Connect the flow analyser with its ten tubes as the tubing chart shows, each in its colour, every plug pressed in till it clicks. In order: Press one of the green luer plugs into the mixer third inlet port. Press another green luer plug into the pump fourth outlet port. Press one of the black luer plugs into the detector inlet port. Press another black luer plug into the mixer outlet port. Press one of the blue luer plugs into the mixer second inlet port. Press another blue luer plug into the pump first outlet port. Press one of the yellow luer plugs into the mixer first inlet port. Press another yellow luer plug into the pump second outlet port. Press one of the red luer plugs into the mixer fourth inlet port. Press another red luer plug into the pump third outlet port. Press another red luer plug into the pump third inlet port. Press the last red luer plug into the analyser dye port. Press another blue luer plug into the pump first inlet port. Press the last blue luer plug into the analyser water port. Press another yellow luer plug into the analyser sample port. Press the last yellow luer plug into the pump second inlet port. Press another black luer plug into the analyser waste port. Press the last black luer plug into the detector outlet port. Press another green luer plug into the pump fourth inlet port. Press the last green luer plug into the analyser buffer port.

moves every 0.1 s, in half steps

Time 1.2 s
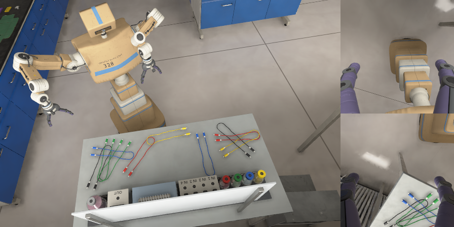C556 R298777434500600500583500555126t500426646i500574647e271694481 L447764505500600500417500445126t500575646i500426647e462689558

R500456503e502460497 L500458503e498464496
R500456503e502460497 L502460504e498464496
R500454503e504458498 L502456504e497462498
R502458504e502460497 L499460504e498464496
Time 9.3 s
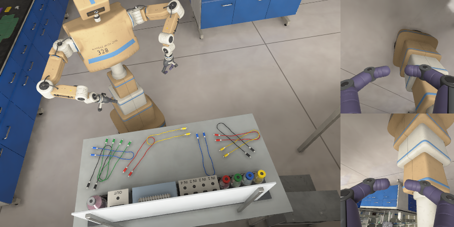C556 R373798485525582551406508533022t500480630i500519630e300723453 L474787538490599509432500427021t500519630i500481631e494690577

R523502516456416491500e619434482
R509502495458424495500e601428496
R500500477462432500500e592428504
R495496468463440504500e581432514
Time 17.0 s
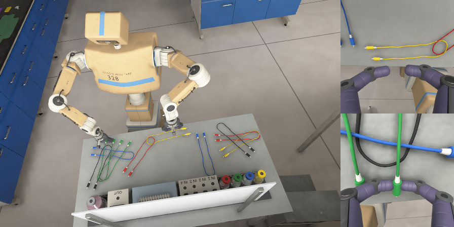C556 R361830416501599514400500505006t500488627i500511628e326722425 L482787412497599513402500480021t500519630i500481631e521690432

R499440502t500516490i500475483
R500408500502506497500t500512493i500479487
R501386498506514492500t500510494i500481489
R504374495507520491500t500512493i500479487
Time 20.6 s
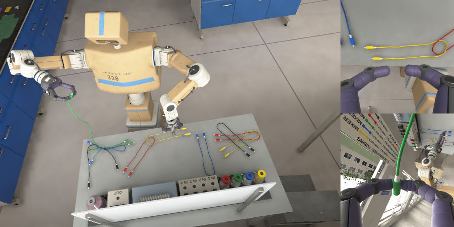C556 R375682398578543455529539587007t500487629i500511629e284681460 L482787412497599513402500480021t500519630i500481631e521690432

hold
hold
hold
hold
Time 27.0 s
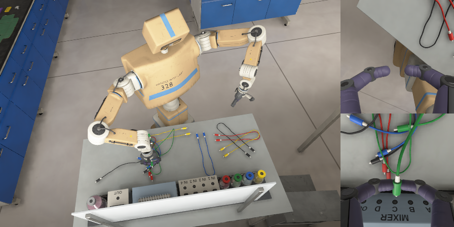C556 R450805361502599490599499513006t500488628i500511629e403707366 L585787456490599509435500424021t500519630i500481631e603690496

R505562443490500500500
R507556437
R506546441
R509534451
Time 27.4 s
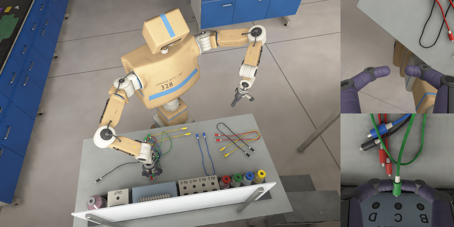C556 R450818348501599487599501512006t500488628i500511629e408714365 L585787456490599509435500424021t500519630i500481631e603690496

R508516473
R503504492
Rt500516489i500474481
Rt500513492i500479485
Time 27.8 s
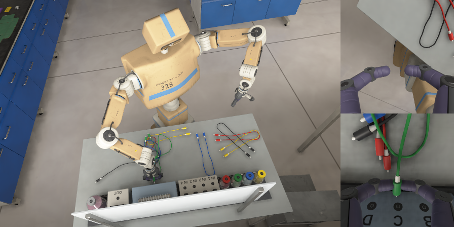C556 R451821345502599486599500513006t500488628i500511629e409716365 L585787456489599509435500424021t500519630i500481631e603690496

R502496501t500509495i500483490
Rt500507497i500487493
R502496494496500499500t500507496
R508494481490498500500
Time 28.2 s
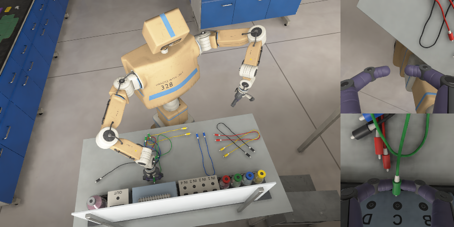C556 R452821344502599485599500513007t500487630i500511630e409716364 L585787456489599509435500424021t500519630i500481631e603690496

R509494476490498500500
R505494484
R502496491498500499500
R501496493
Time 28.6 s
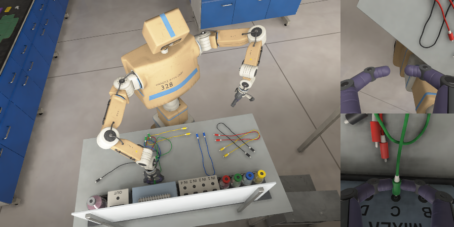C556 R453820339503598481599500514007t500487629i500511630e411716364 L585787456489599509435500424021t500519630i500481631e603690496

R501496493
R501496493
R500496490
R501498486t500510494i500486491
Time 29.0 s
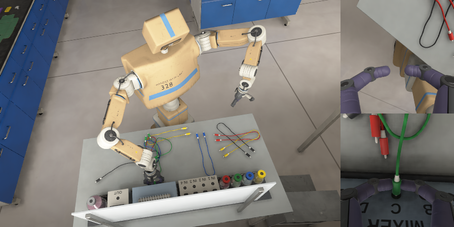C556 R453820338503598481599500514007t500487629i500511630e411716364 L585787457489599509435500424021t500519630i500481631e603690496

R502498481t500512493i500483489
R503496480t500513491i500480486
R503494480t500515490i500478484
Rt500517489i500475482
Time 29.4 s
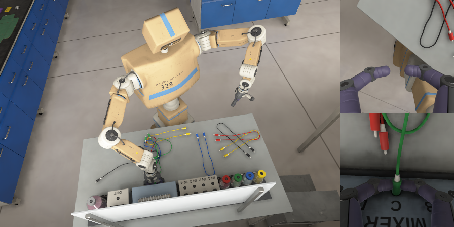C556 R453820336503598481599500514007t500487628i500511629e412716364 L585787457489599508435500424021t500519630i500481631e603690496

R502496491t500518488i500473480
R502496494
R501494496
hold
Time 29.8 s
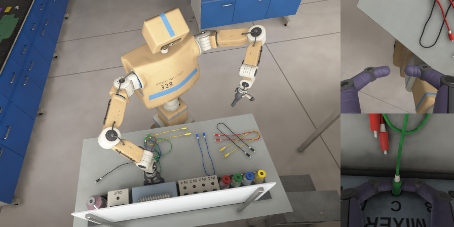C556 R453820336503598481599500514006t500488628i500511629e412716364 L585787456489599509435500424021t500519630i500481631e603690496

hold
hold
R500496500
R501496506
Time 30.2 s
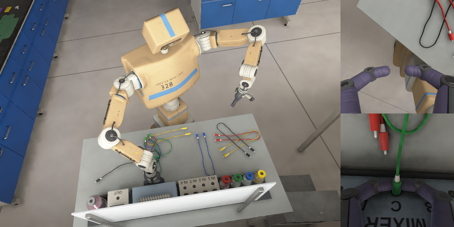C556 R453820336503598480599500514006t500488629i500510629e412716364 L585787456489599509435500424021t500519630i500481631e603690496

R499496507
Rt500517489i500475482
Rt500517488i500475481
Rt500518487i500474480
Rt500514491i500479486
R500496503t500505497i500492496
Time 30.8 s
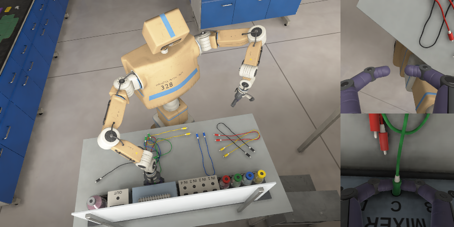C556 R453820336503598481599500514007t500487629i500511629e411716364 L585787456490599509435500424021t500519630i500481631e603690497

R500496500t500499500i500500501
Rt500497500i500502500
Rt500495500i500504500
Rt500494501i500507500
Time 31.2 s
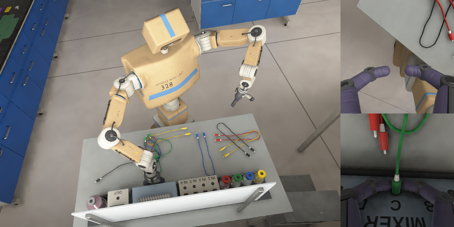C556 R453820336503598481599500514014t500483629i500514630e412716364 L585787456489599509435500424021t500519630i500481631e603690496

Ri500507500
Rt500498501i500505501
R499494504i500502501
R498482516t500501500
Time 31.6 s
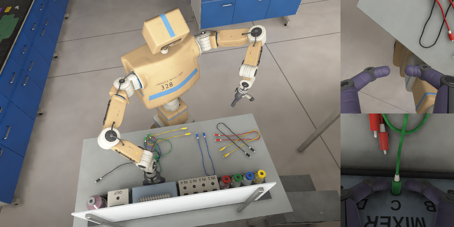C556 R453820336503598481599500514023t500480630i500519631e412716364 L585787456489599509435500424021t500519630i500481631e603690496

R496468530e490476500
R494460536e487472500
R496458537e486478502
R494448546502504501500
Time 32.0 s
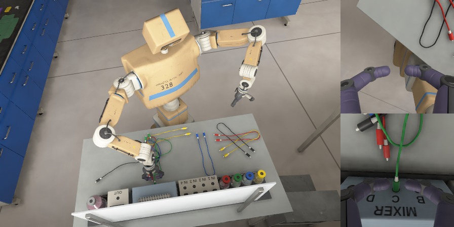C556 R452811344503598480599500514022t500480630i500519631e407711365 L585787456489599509435500424021t500519630i500481631e603690497

R497436559502506501500
R507440577503512500500
R522452591504516501500
R543478601504522501500
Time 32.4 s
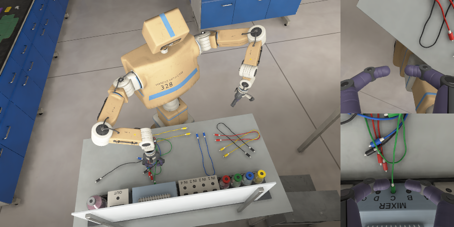C556 R455800361502598481600499504022t500481630i500519631e407706365 L585787456490599509435500424021t500519630i500481631e603690496

R557502605506526502500e611502486 Le500500497
R565514608507526501500e633504494
R566520609506524499500e645502508
R561534600504522501500e635520520
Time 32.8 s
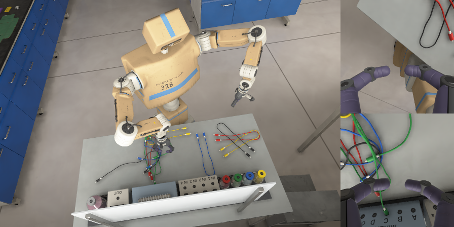C556 R469805384498599485599500485022t500481630i500519631e434706364 L585787456489599509435500424021t500519630i500481631e603690496

R551548587503518500500
R533554557503510500500
R513552528
R501532508
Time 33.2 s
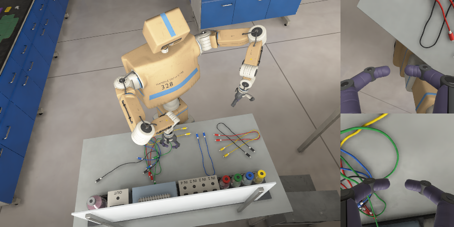C556 R475816395496599486598501479022t500481630i500519631e451716369 L585787457489599508435500424021t500519630i500481631e603689496

hold
R497498500
hold
R499502502
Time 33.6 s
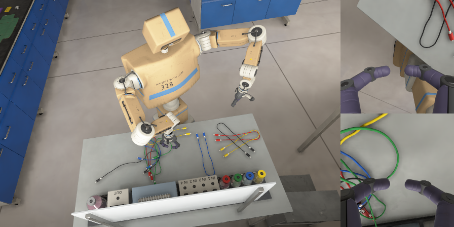C556 R475817394497599486598500479022t500481630i500519631e451718369 L585787457489599508435500424021t500519630i500481631e603689496

R499524507
R500546513
R501550511
R501542508
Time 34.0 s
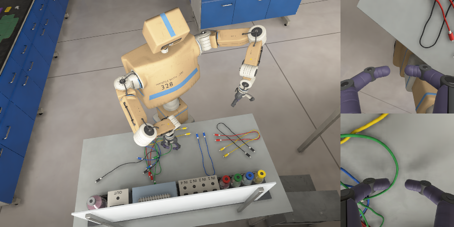C556 R476826396496599487598501479022t500481630i500519631e452725371 L585787457489599508435500424021t500519630i500481631e603689496

R496534505
R496528502
R497514500
hold
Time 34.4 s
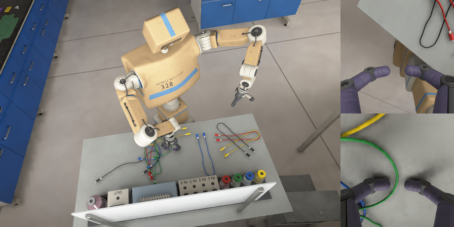C556 R476830396497599486598500479021t500481629i500518629e452729372 L585787457489599508435500424021t500519630i500481631e603689496

hold
R498502503t500503502i500497502
R498500503t500503501
Rt500503501i500497501
Rt500503501i500496501
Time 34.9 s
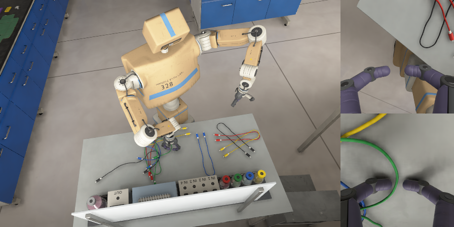C556 R476830397497599486598500479015t500484629i500516630e452729372 L585787457489599509435500424021t500519630i500481631e603690496

Ri500496501
Rt500502501i500496501
Rt500502501i500496501
Rt500503501i500496501
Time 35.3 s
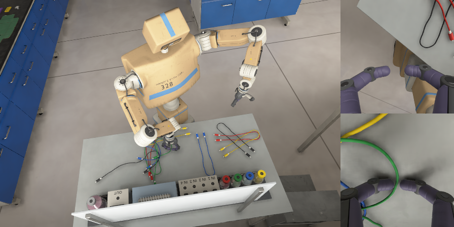C556 R476830397497599486598500479007t500487629i500511630e452729372 L585787457489599508435500424021t500519630i500481631e603689496

Ri500496501
R497500500t500503501i500496501
R497494500t500503501i500496501e504490498
R497484500t500503501i500496501
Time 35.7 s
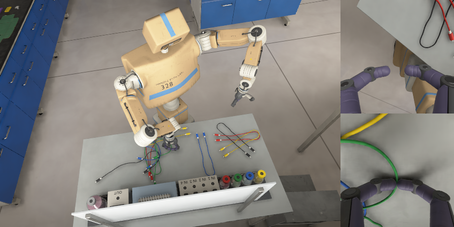C556 R476830397497599486598500479000t500491630i500507631e452728372 L585787457489599509435500424021t500519630i500481631e603690496

R497472500t500504500i500495500
R497464500t500505499i500494499
R497458500t500506499i500493499
R499454502t500504497i500493496
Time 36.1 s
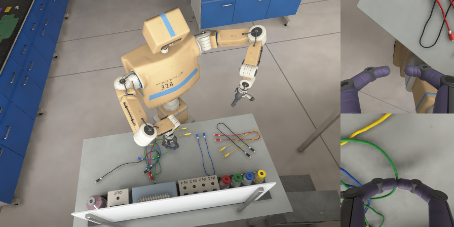C556 R476823397497599486598500479000t500492632i500507633e453723371 L585787457489599509435500424021t500519630i500481631e603689496

R499470502t500508494i500488492
R499488502t500511492i500483488
Ri500484489
hold
R500496500
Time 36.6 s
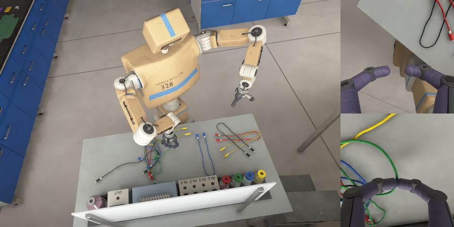C556 R476819397497599486598500479000t500492632i500506633e453720371 L585787457489599509435500424021t500519630i500481631e603689496

R512480502500494500500
R526462503500488500500
R533454503500480500500
R537450502500474500500
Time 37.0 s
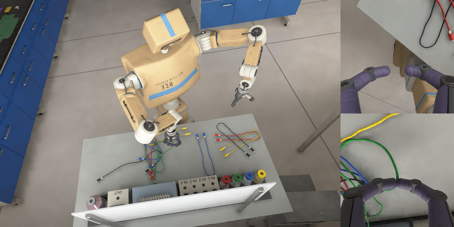C556 R481813397498599486599500488000t500492632i500506633e456715371 L585787457489599509435500424021t500519630i500481631e603689496

R538448500500472500500e519446505
R538446494500470500500e520432511
R536446490500470500500e511438509
R533446488500472500500e501450506
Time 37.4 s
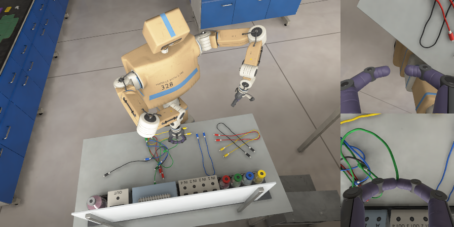C556 R490802396501599486600500510000t500492632i500506633e459703373 L585787457489599509435500424021t500519630i500481631e603690496

R533454488500478500500
R531468494500486500500
R518500507
R506532518500498500500
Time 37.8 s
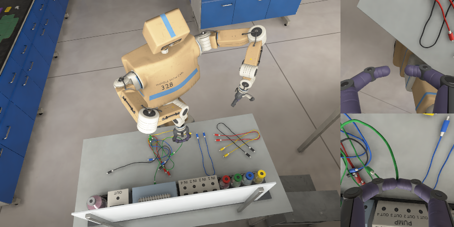C556 R496796395502599486598500521000t500492632i500506633e461698375 L585787457489599508435500424021t500519630i500481631e603690497

R498548524
R497550523
R496548525
R497548523
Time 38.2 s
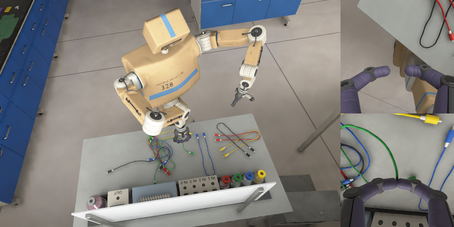C556 R496807400502599486598501522000t500492632i500506633e466707377 L585787457489599508435500424021t500519630i500481631e603690497

R497550523
R495548522
R494548523
R494548521
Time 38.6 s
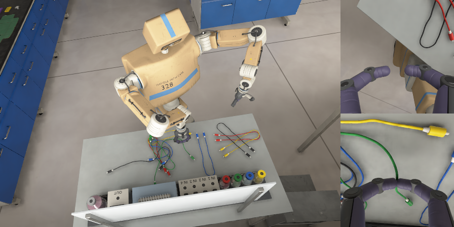C556 R496819404502599486598501522000t500492632i500506633e469717380 L585787457489599508435500424021t500519630i500481631e603690497

R495544519
R495538516
R495520509
R496506505
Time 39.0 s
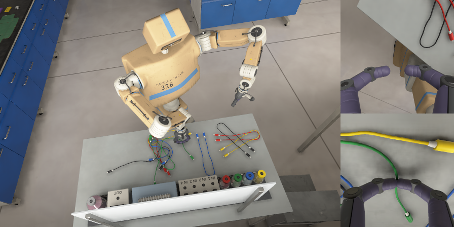C556 R496827408502599486598501522000t500492632i500506633e470725383 L585787457489599508435500424021t500519630i500481631e603690497

hold
hold
hold
hold
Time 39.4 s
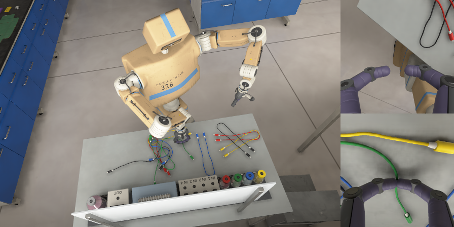C556 R496827408503599486598501522000t500492632i500506633e470725383 L585787457489599508435500424021t500519630i500481631e603690496

hold
Rt500510492
Rt500505494i500491492
Rt500496497i500503496
Rt500490498i500512498
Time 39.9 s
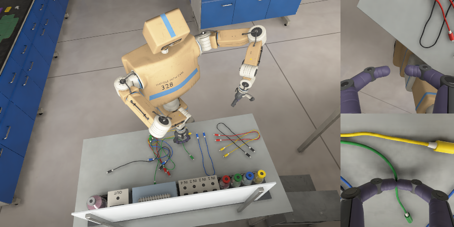C556 R496827408503599486598500522000t500490630i500507630e470725383 L585787457489599509435500424021t500519630i500481631e603690496

Rt500489500i500514500
Rt500491501i500512501
Rt500496500i500506500
Rt500499500i500501500
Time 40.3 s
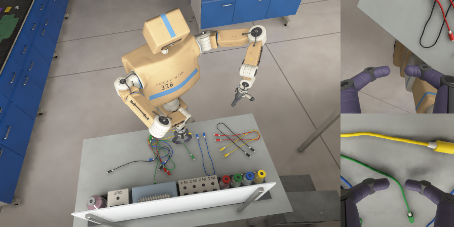C556 R496827408503599486598500522023t500480630i500520630e470725383 L585787457489599508435500424021t500519630i500481631e603690496

hold
Rt500501500
hold
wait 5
R497492500
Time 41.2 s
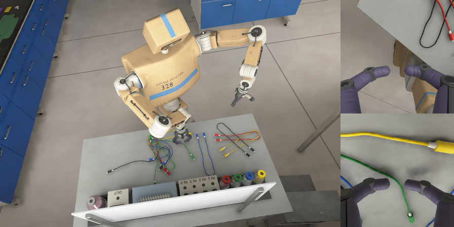C556 R496827408503599486598500522022t500481630i500519631e470725383 L585787457489599508435500424021t500519630i500481631e603690496

R497470500
R498442499498496499500
R504418488500488500500
R512408472500480500500
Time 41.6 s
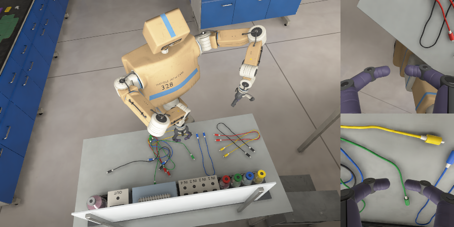C556 R497814406504599486596500527022t500481630i500519631e469717380 L585787457489599509435500424021t500519630i500481631e603690496

R529432438500470500500e470434473
R547464409500464500500e469454475
R552496396502466501500
R550520402500470500500
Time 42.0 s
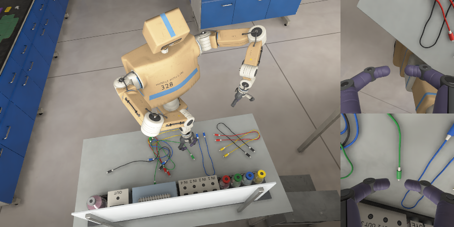C556 R507808387506599488587500550022t500481630i500519631e464707376 L585787457489599509435500424021t500519630i500481631e603690496

R532540431498480499500
R513550467498490499500
R502534491
R498512499
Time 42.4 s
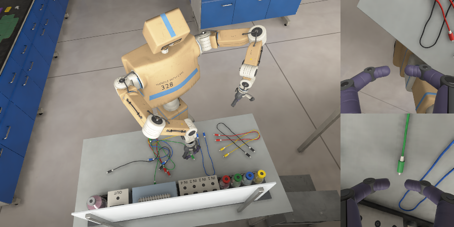C556 R510817380507599489583501556022t500481630i500519631e464713376 L585787457489599508435500424021t500519630i500481631e603690497

hold
hold
R500522510500508497500
R499544517501514498500
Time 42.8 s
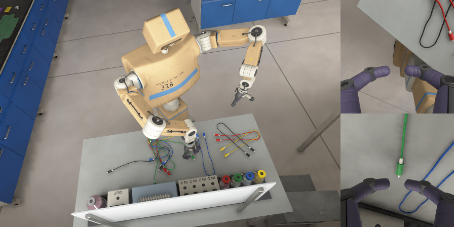C556 R511820381507599488585500552022t500481630i500519631e465715377 L585787457489599508435500424021t500519630i500481631e603690497

R500544516500512500500
R500536510
R498532506
R498526503
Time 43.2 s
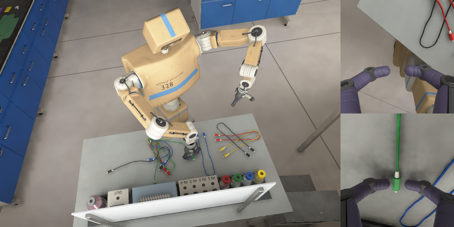C556 R511829383506599488587500549022t500481630i500519631e467723379 L585787457489599508435500424021t500519630i500481631e603690496

R496514502e499522504
hold
hold
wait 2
Rt500504500i500495500
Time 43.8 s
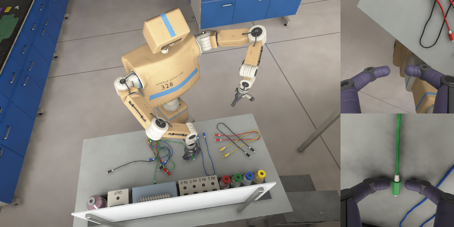C556 R511830383507599488587500549021t500481630i500519630e466725380 L585787457489599508435500424021t500519630i500481631e603690496

hold
Rt500504500
R497498500t500503500i500495500
Rt500503500i500495500
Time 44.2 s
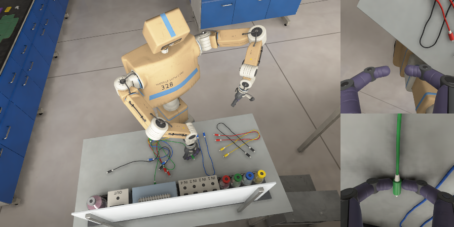C556 R511830383507599488587500549011t500485630i500513630e466725380 L585787457489599509435500424021t500519630i500481631e603690496

Rt500503500i500498500
Rt500505496i500490494
Rt500512491i500479485
Rt500518486i500472476
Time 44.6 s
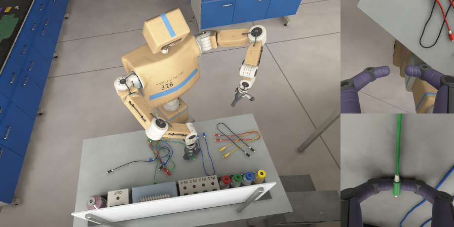C556 R511830383507599488587500549007t500487628i500511629e466725380 L585787457489599509435500424021t500519630i500481631e603690496

Rt500517488i500473479
Rt500518488i500472479
hold
hold
R497470500
